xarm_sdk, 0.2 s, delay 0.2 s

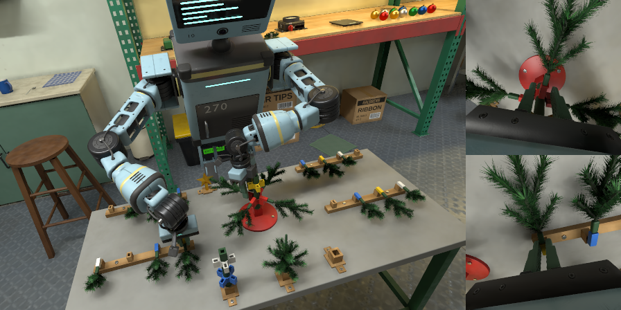R 507 -269 56, -26 0 -97, 0 -100 0, 11. L 406 -16 113, 10 11 -99, -71 70 0, 30. Base. Camera 1113 -186 769, -82 15 -56, 24 97 -9
right.set_servo_cartesian([507.3, -268.9, 55.5, -179.7, 15.1, 0.2])
right.set_gripper_position(84)
left.set_servo_cartesian([405.6, -15.8, 112.9, 179.9, 8.4, -134.4])
left.set_gripper_position(230)
base.move(0.0, 0.0, 0.0)

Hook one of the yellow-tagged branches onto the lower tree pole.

right.set_servo_cartesian([507.1, -268.5, 78.1, -179.7, 15.1, 0.0])
right.set_gripper_position(0)
left.set_servo_cartesian([403.2, -17.0, 134.4, 179.9, 8.4, -134.5])
